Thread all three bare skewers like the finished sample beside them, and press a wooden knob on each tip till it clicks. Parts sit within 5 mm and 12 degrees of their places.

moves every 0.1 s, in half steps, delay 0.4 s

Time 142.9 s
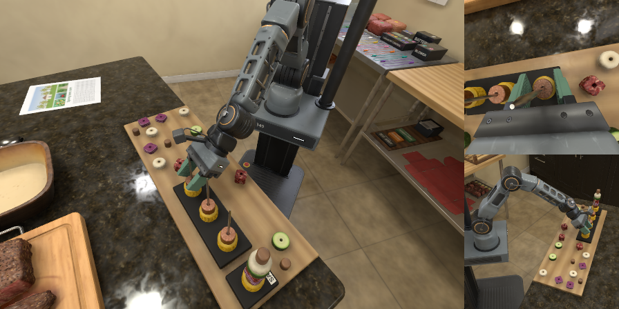C547 R477619334442571460444500583046e539537417

R489486600500524500500
R464494606500532500500
R450502603500536500500
R439506601500540500500
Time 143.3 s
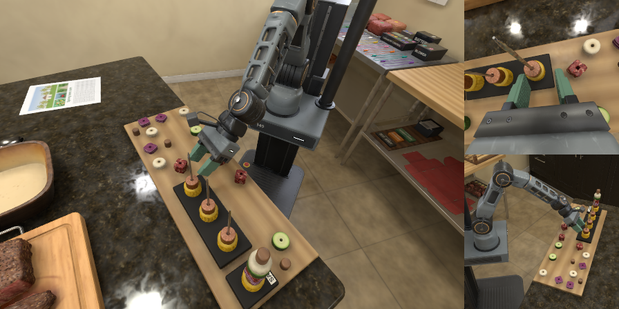C547 R483615347440571463447500585046e545530428

R434508597500540500500
R433510596500540500500
R431512594502540499500
R429512594502540499500
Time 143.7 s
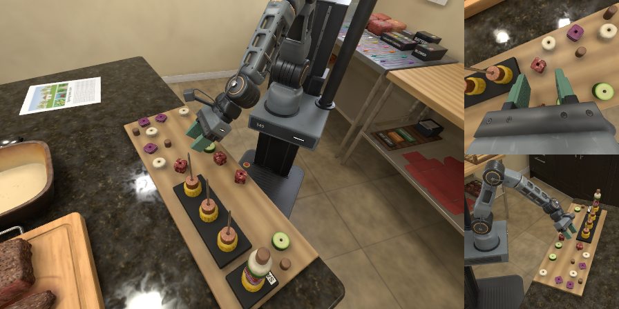C547 R473614369432571478470500595046e545528435

R430512592500538500500
R429512591501538502500
R430512588501538502500
R432512584500532500500
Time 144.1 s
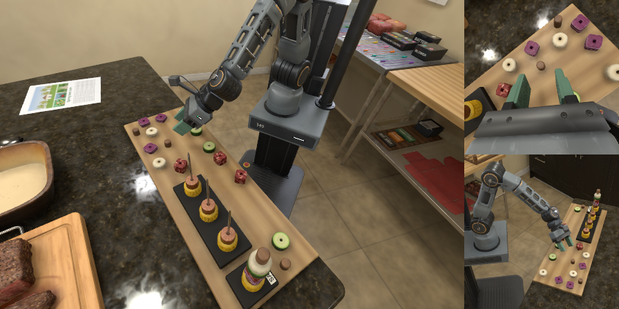C547 R461616386430571496494500600046e542528437

R436512576500524500500
R449508560500514500500
R466506538501506502500
R484504519
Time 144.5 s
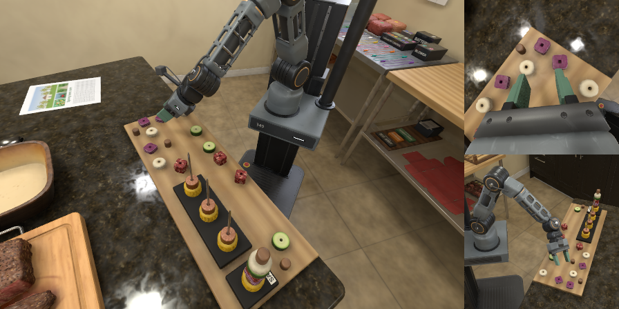C547 R446619404431571515521500598046e535530437

R495502506
hold
hold
R500522497
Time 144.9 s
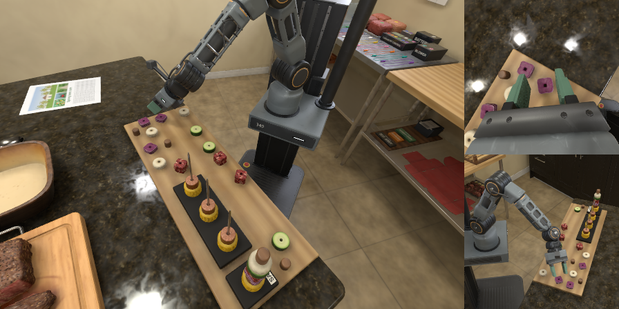C547 R437621415432571521529500596046e528532438

R499544496500500500495
R499554496
R500546500
R501528502
hold
